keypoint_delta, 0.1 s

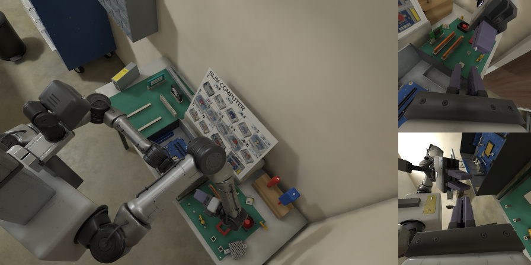R 84 1105 260, -79 26 55, 38 92 11, 1. L 35 1118 319, 76 49 -43, -47 -5 -88, 17. Base. Camera 1254, 7 90 44, 100 -8 0

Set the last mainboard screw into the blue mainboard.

R500501500503503500499495499 L503514480520474508521456506 B500500500
